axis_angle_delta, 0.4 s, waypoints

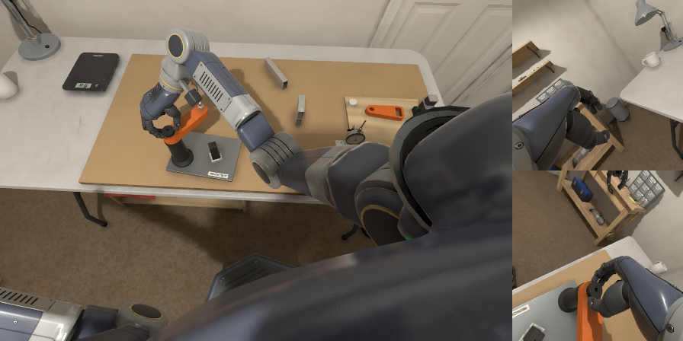R 555 2 167, 0 0 -100, 6 100 0, 26, tips 15 27 124, 24 68 125, 6 68 125, -10 43 57, -22 42 52. L 471 486 231, 42 29 -86, -71 -50 -51, 40, tips 15 -19 125, 24 -74 125, 6 -74 126, -10 -40 66, -21 -39 59. Base. Head -27 63. Camera 90 -28 708, 40 -21 -89, -46 -89 0

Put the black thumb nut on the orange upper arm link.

right position: -0.1 0.1 0.0; rotation: 0.01 0.00 -1.00 41.2; gripper: 1.1; thumb: 0.3 1.6 -0.4; index: -0.1 -0.8 -0.2; middle: 0.0 -0.9 -0.3; ring: 0.0 0.0 -0.1; little: 0.0 0.0 0.0
left position: 0.0 0.0 0.0; gripper: 4.1; thumb: 0.0 -0.1 0.0; index: 0.0 0.0 0.0; middle: 0.0 0.0 0.0; ring: 0.0 0.0 0.0; little: 0.0 0.0 -0.1
base: 0.0 0.0 0.0
